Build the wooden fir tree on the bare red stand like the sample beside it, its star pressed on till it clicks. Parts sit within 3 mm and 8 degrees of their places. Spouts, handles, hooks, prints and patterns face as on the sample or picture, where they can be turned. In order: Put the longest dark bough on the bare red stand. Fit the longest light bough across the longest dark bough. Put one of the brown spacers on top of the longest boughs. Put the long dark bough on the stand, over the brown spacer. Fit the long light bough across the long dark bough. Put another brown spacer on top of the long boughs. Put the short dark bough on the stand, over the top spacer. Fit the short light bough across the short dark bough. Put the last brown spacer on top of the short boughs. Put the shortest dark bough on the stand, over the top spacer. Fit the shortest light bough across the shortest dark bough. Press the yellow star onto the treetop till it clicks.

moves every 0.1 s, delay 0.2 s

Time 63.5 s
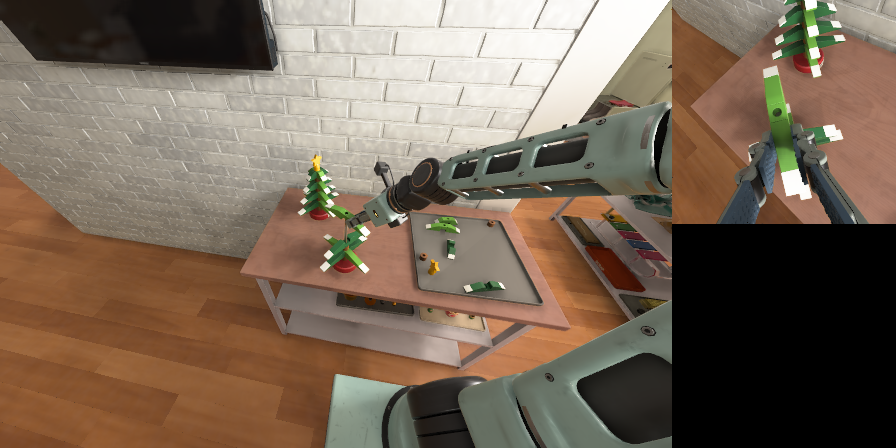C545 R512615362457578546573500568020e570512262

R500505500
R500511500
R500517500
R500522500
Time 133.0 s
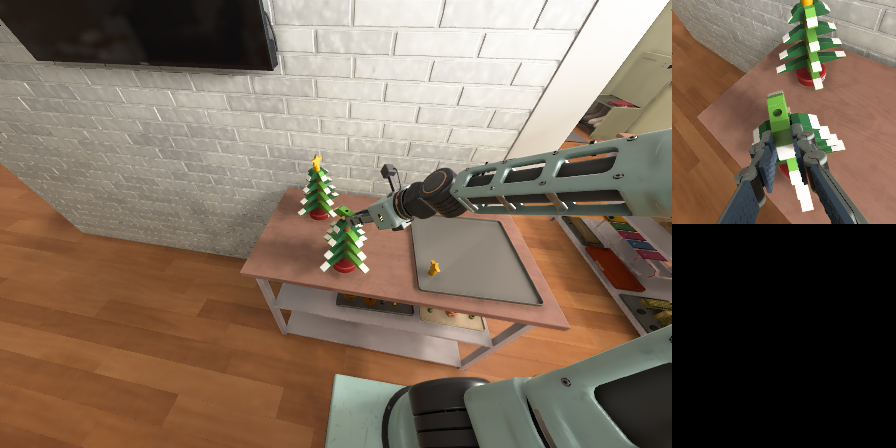C545 R512614362452571551573500569020e577515260

hold
hold
R500504500
R500509500
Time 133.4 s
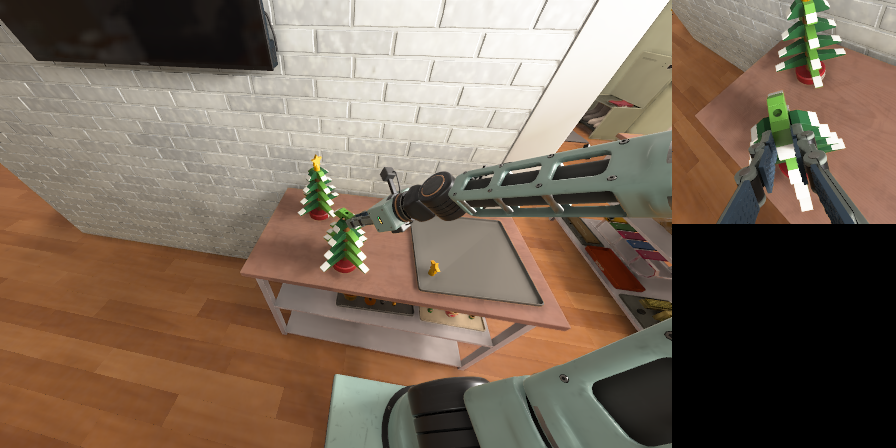C545 R512615362452571551573500569020e578516261

R500511501
R500509500
R500507500
R500506500
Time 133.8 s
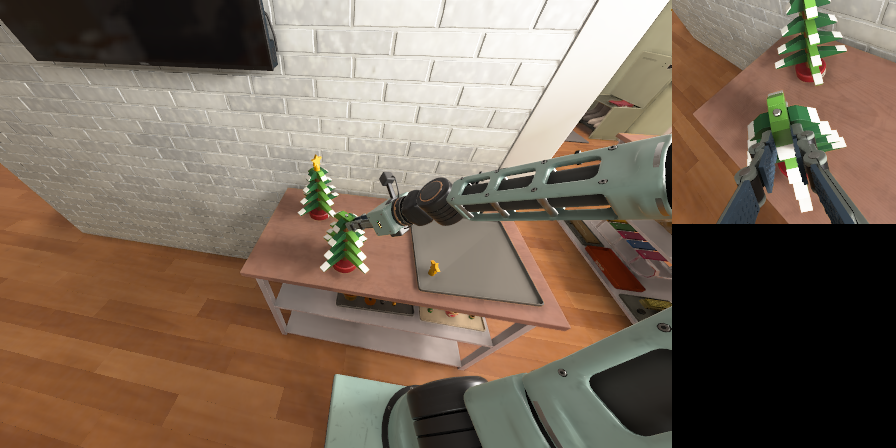C545 R512619362452571551573500569020e579517264

hold
hold
R500500500500500500522
hold
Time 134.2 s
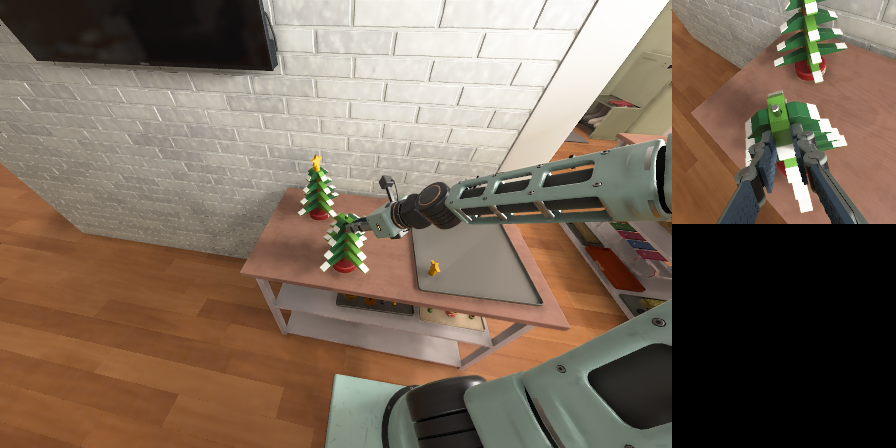C545 R512621362452571551573500569020e580518265

hold
hold
hold
hold
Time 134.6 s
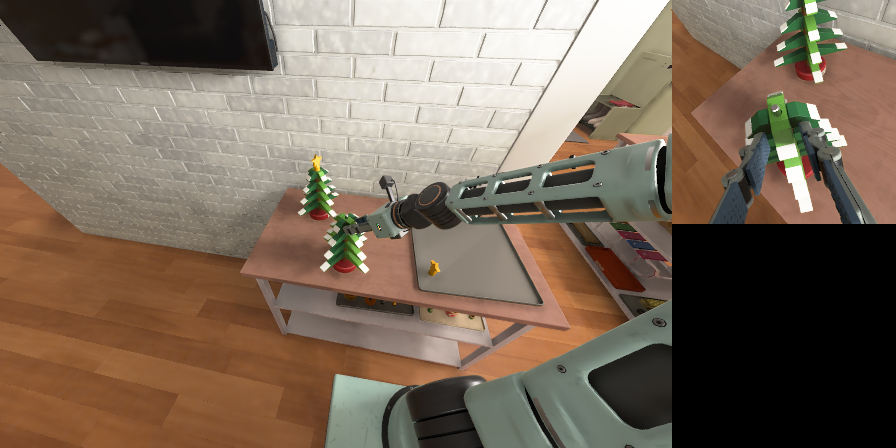C545 R512621362452571551573500569042e581518265

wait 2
R505494495
R512487491
R524484493500501500500
R534486500500503500500e509503475
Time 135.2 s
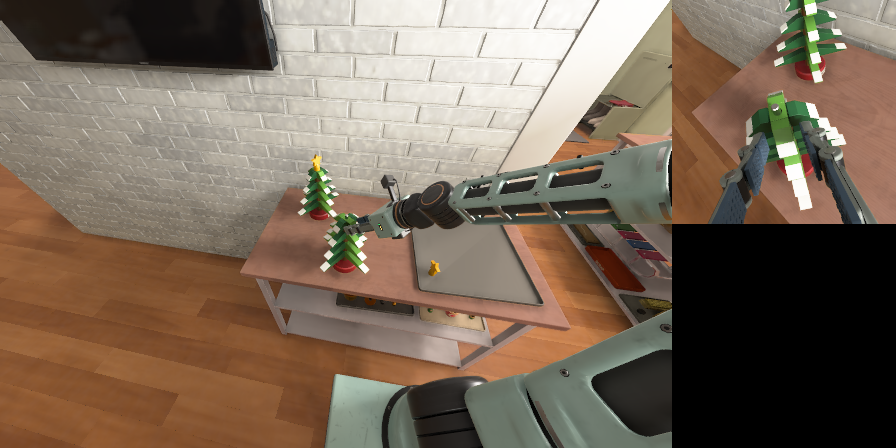C545 R514619361452571551573500569042e581518263

R543492508500506501500e510505482
R548499512500509501500e508504491
R549505514500510500500e507504495
R550509511500511499500e507505496
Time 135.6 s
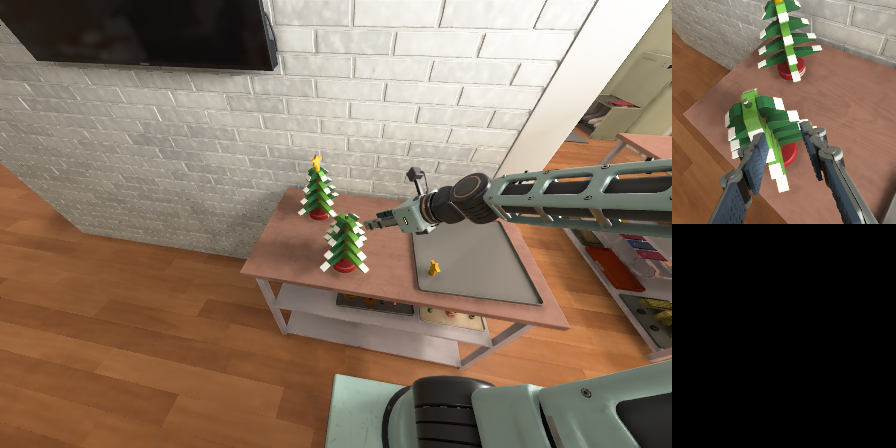C545 R529614362455570555577500564042e583518253

R549512506500511500500
R548513500500511500500
R547516494500511499500
R544519488500511499500
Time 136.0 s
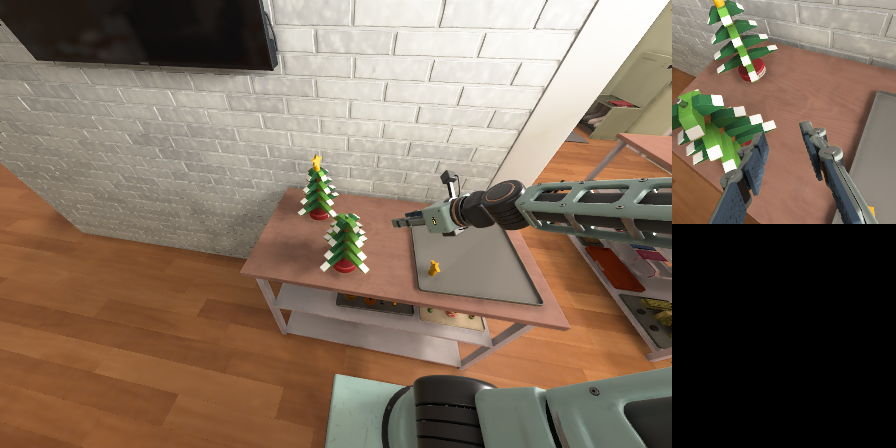C545 R551618366463570561586501551042e587521250

R541522481500512500500
R538524477500511500500
R534527474500511499500
R529530475499511499500
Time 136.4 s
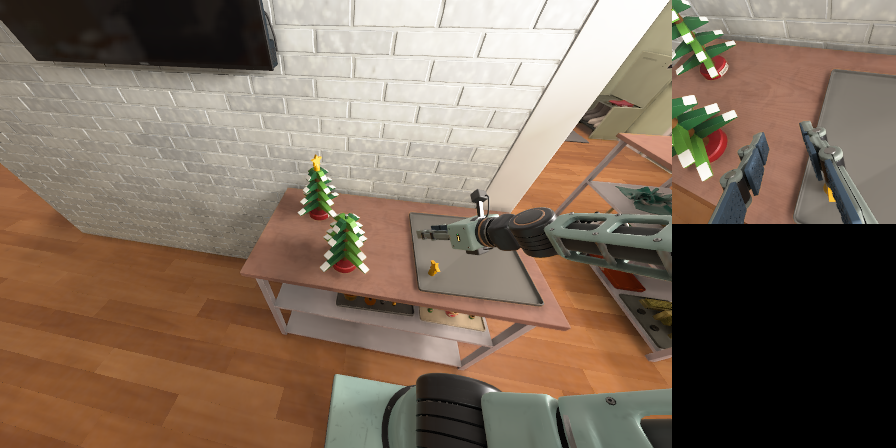C545 R569627360474570566593501536042e592524244

R524534479499510499500
R518535486499507500500
R510531494499504500500
R504523501
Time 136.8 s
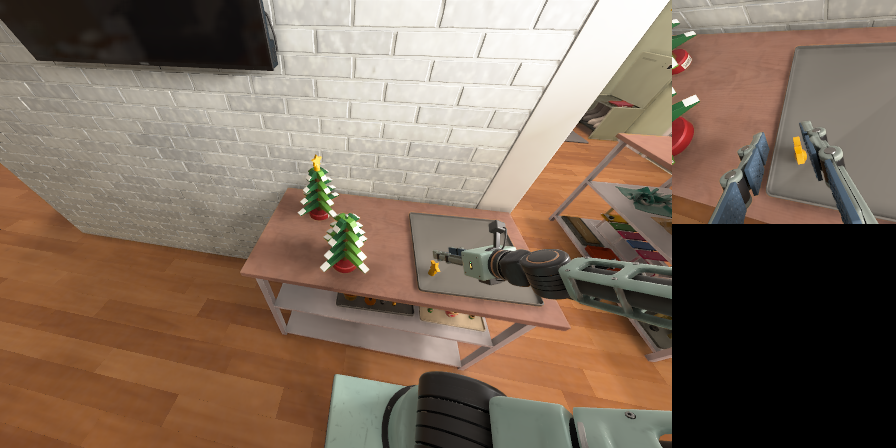C545 R581640350484570569598500522042e598530237

R500513502
hold
hold
hold
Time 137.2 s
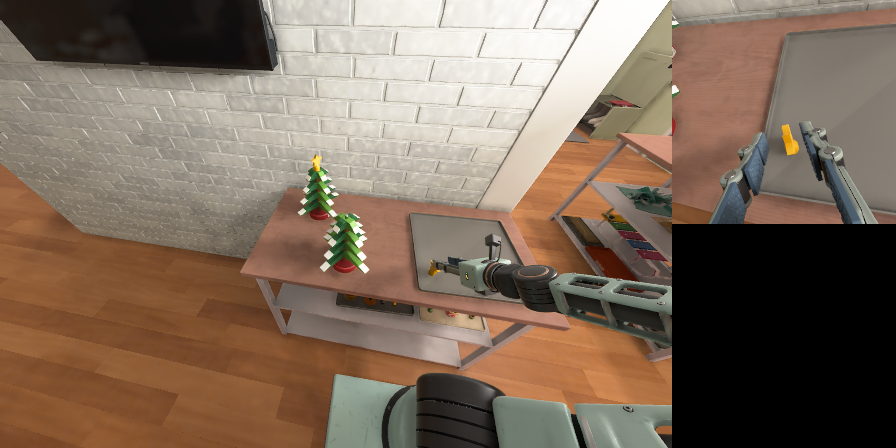C545 R583649350486571569598500520042e605538239

R499510505500501500500
R499521508
R499526510
R499524509e515519519
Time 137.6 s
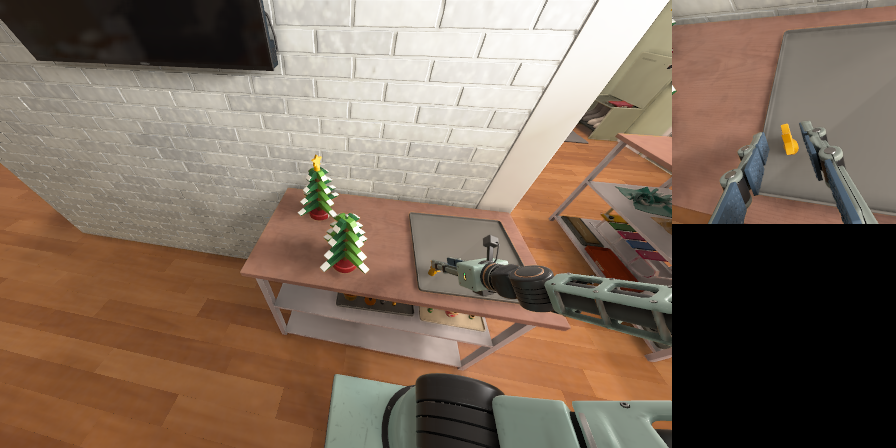C545 R583652351486571570598500519042e606539241

R498519507e510515516
R499513504e507510510
R499507502e504505505
Re501501502
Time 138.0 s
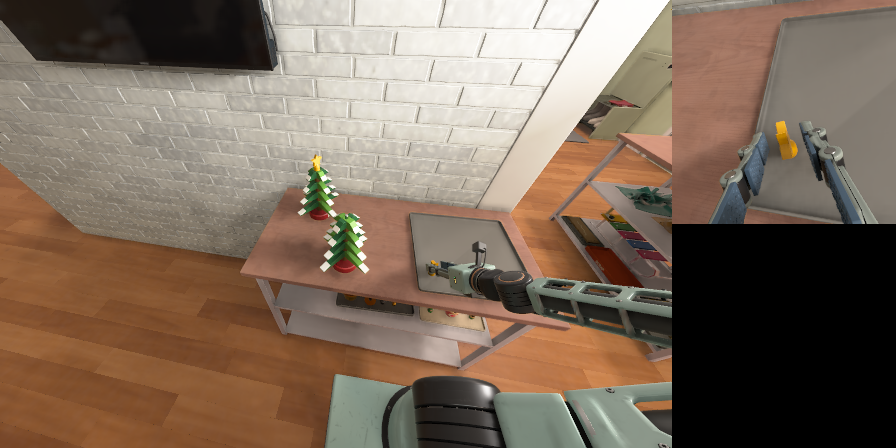C545 R582661355486570570598500519042e613547248

R500500500
R500499500500500500460
R500500500500500500460
R500500500500500500460
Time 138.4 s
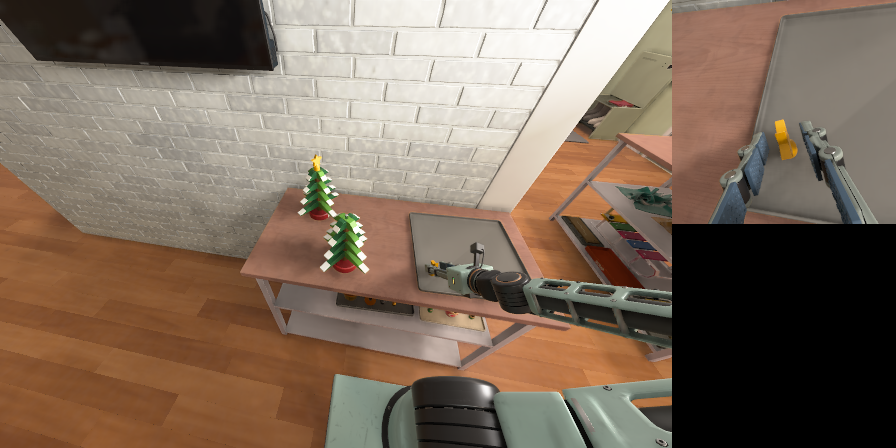C545 R582662355487571570598500519042e614549250

hold
hold
hold
hold
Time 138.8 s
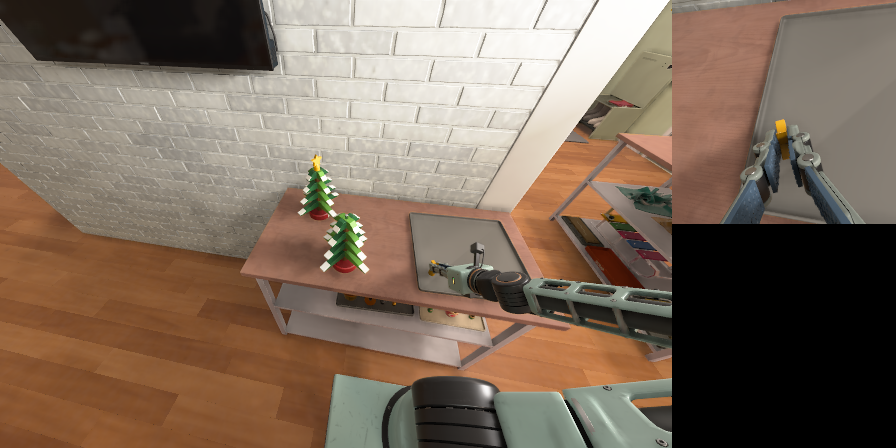C545 R582662355487571570598500519011e614549250

hold
R500490500
R498478501
R492468509500502500500
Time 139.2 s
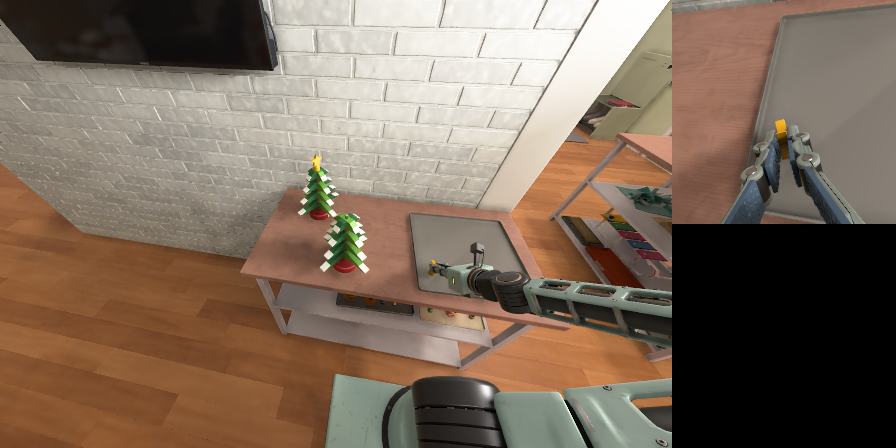C545 R582662355487571570598500519010e614549250

R486464519500505500500
R478463526500510500500
R474465528500514500500
R471467527500516500500e444458538
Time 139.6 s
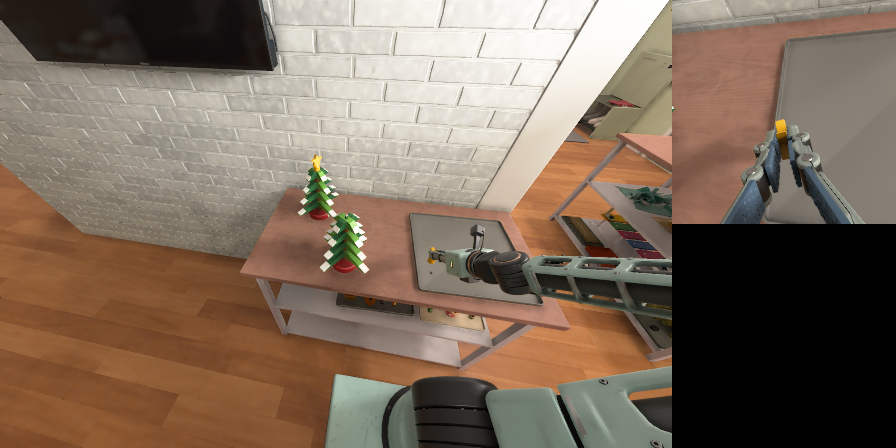C545 R578648360490571570599500513010e605537252

R469467526500516500500e434460534
R468468523501516499500e428465526
R469471518501515499500e430473516
R469473514500514500500e439480508
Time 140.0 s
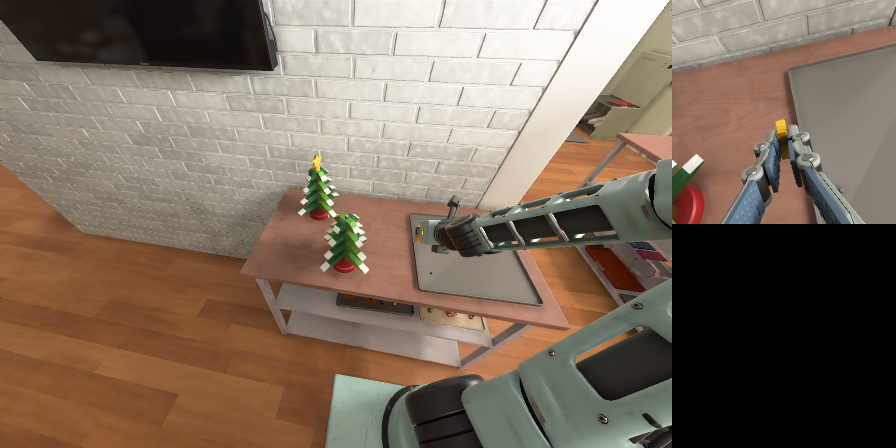C545 R565634372507571570599500490010e581518267

R470475510500512501500
R471477507500512501500
R469476504500512500500
R463476500500514500500
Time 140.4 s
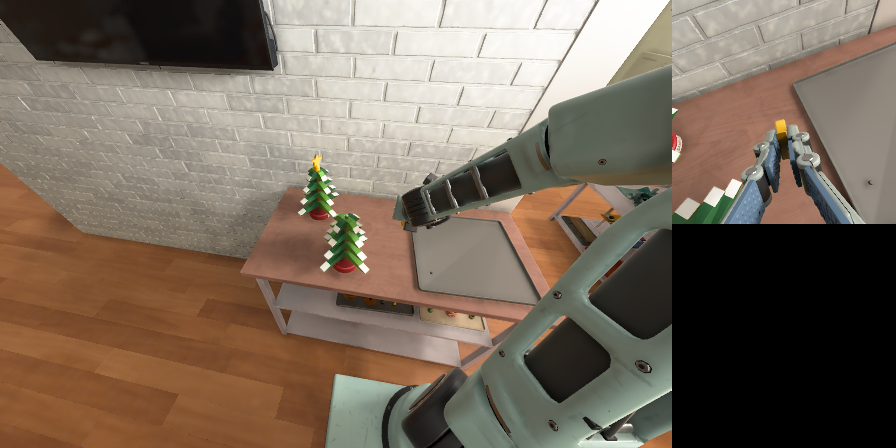C545 R552622377521571567595500470010e555509271

R458474496500516500500
R455475491500517500500
R454477488499517501500
R454479486500516501500
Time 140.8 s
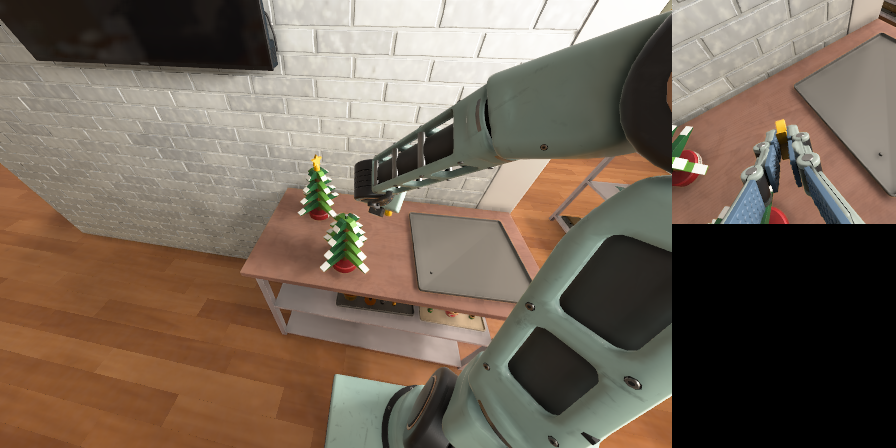C545 R535611377536571561587500450010e545508272

R455482485500516500500
R458487487500513500500
R463493490500509500500
R471498494500505500500e491511526
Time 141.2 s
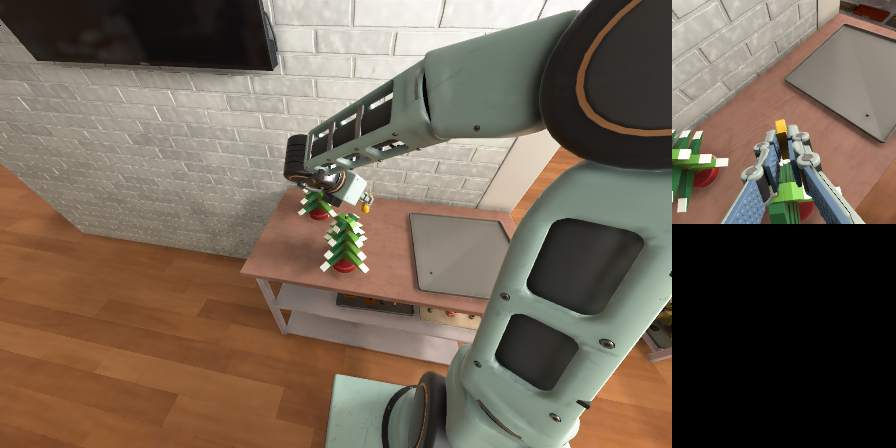C545 R515602370548571551573500431010e541511282

R480502498500502500500e494509519
R491502501
hold
hold
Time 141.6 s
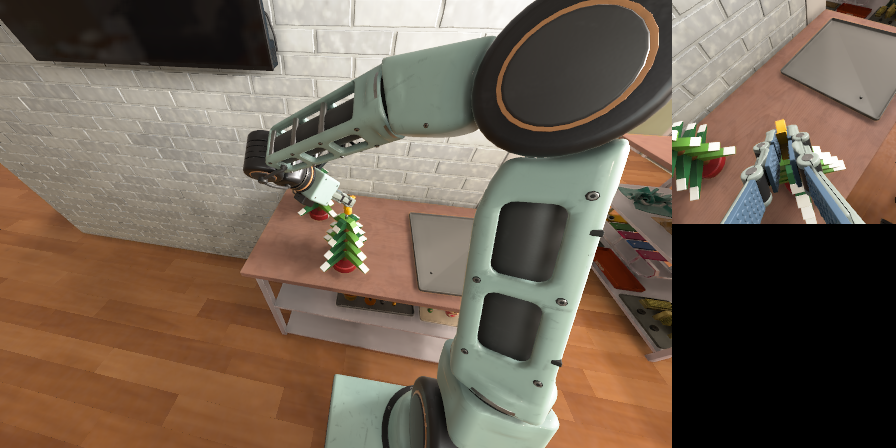C545 R504602368552571547568499427010e537515292

hold
R500505500
R500509500
R500511501
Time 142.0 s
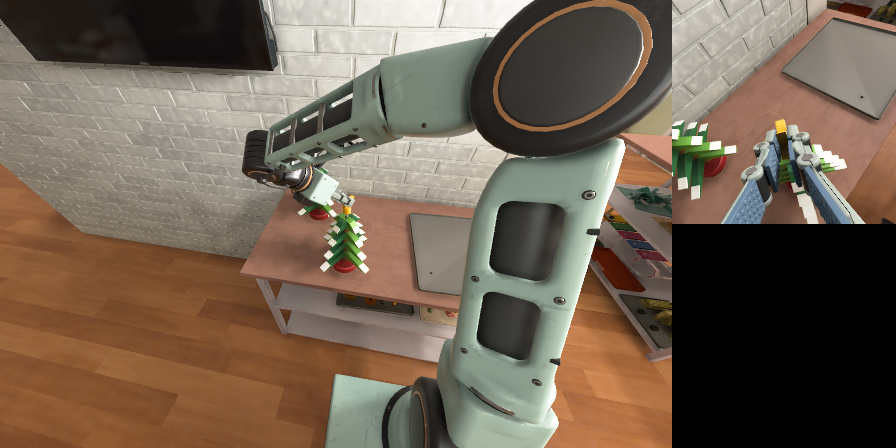C545 R504602368552571548568500427010e536515293

R500509500
R500506500
hold
hold
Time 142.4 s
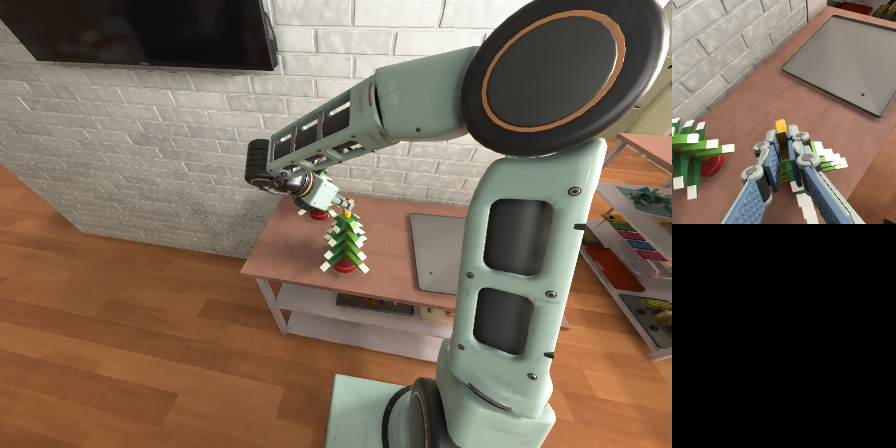C545 R504605368552571548568500427010e536516295

hold
hold
R500503500
R500506500
R500508500
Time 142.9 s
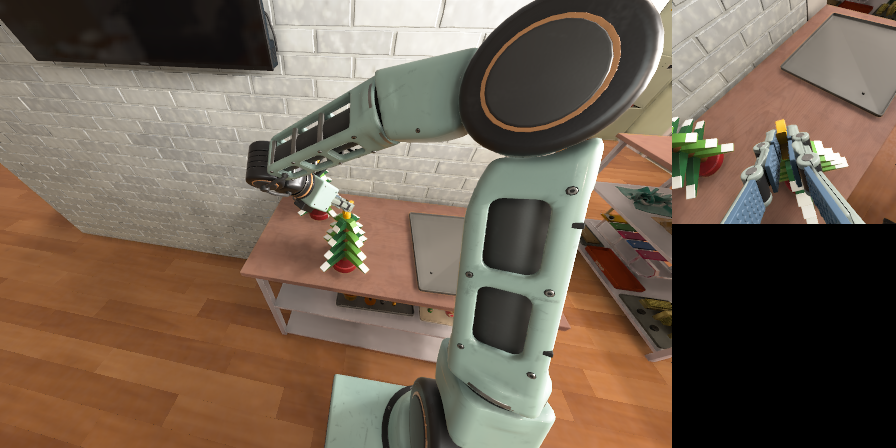C545 R504606368552571548568500427010e536517295

R500508500
R501510501
R501512501
R501513501
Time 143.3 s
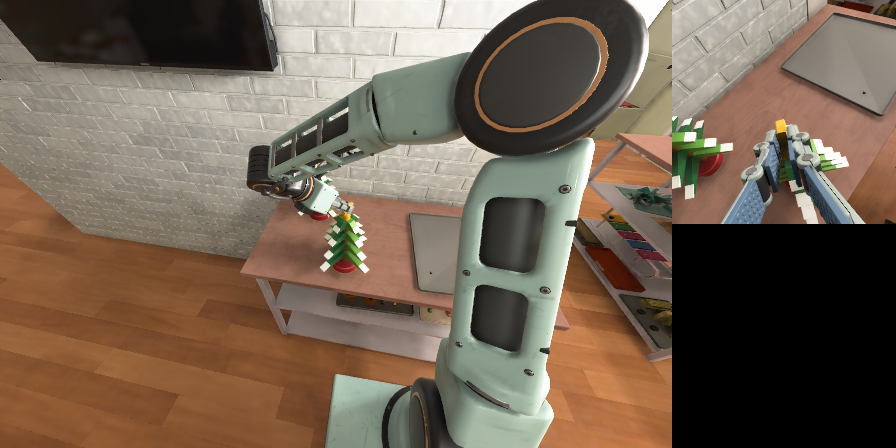C545 R504608368552571548568500427010e535517296

hold
hold
R501508501
R501503501
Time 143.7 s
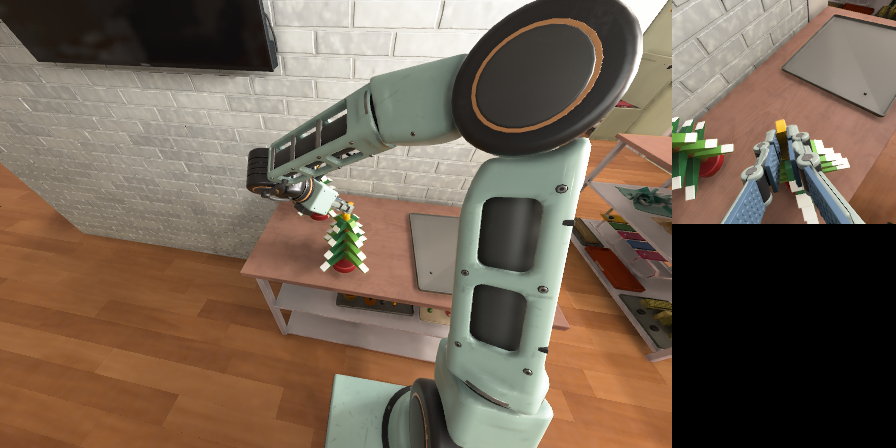C545 R504608369552570549568500427010e535517297

R501501500
R501499500
hold
hold
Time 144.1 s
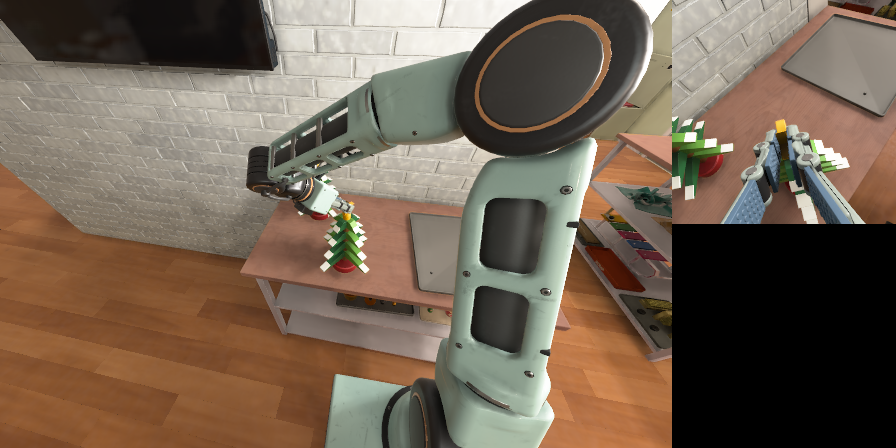C545 R504607368552570549568500427010e535517295

R500499500
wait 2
R500501500
R500502500499501501535
hold
R500502500499500501500
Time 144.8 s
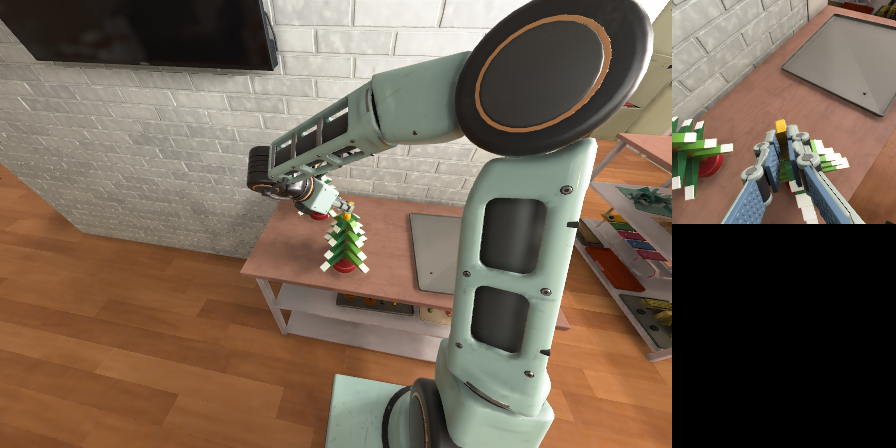C545 R504607368552570548568500427010e535517295

hold
hold
hold
hold
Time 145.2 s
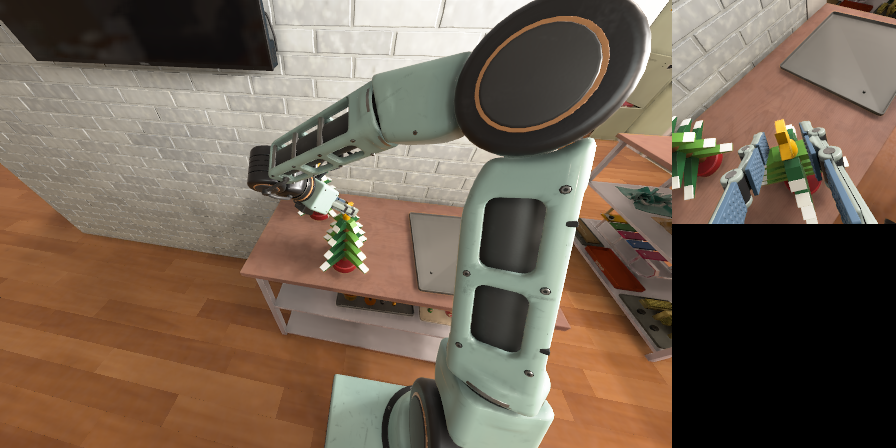C545 R504608368552571548568500427045e536517296

hold
R494496495
R488491489500500500540
R480485481500500500540
R475481476500500500540
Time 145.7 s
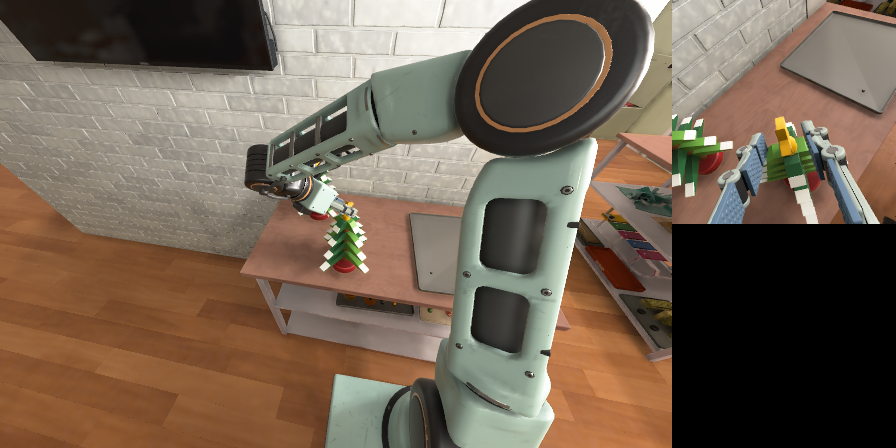C545 R502607366551571548568500427045e535517295

R473480476500500499540e490498495
R476483479500500499533e491500498
R482488484
R488491489
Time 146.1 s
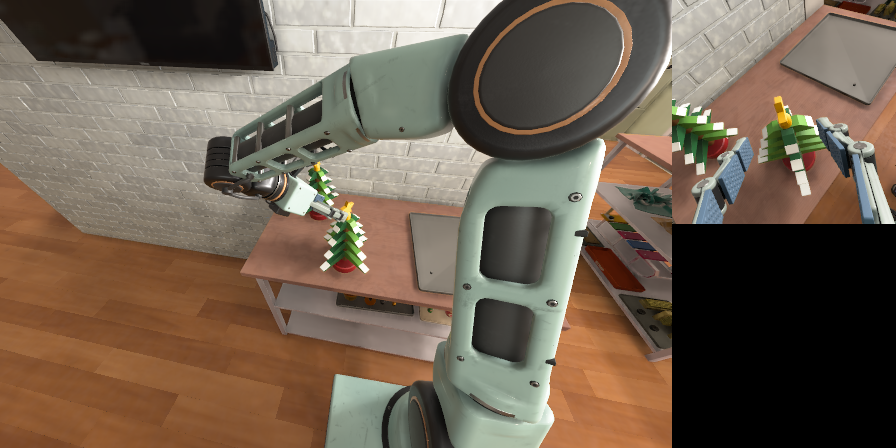C545 R492599357552571548568500427087e531515292

R494495495
hold
hold
hold
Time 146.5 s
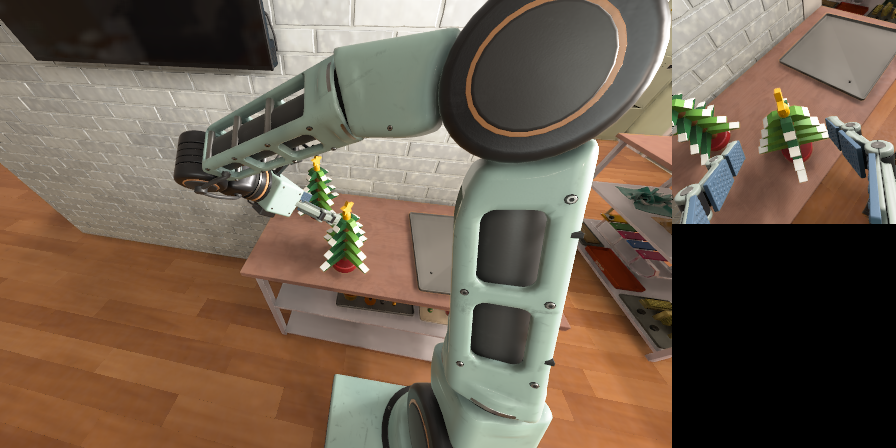C545 R488595353552571548568500427099e529515291

hold
hold
hold
hold
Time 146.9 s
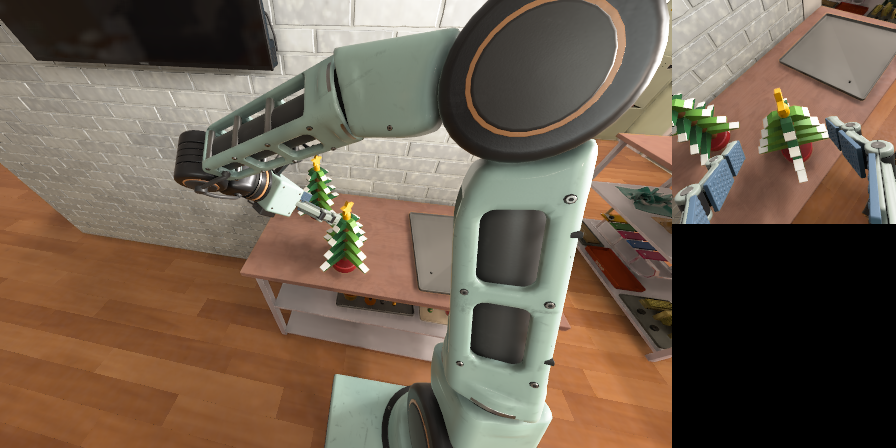C545 R488595353552571548568500427100e529515291

hold
hold
hold
hold
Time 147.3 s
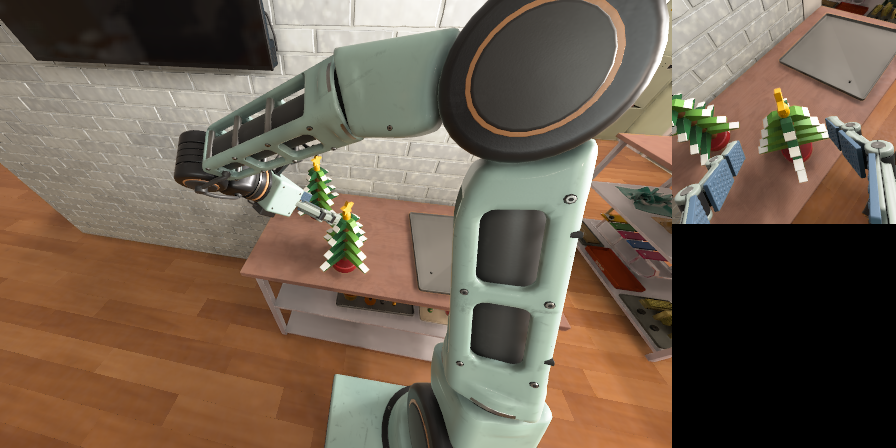C545 R488595353552571548568500427100e529515291

done
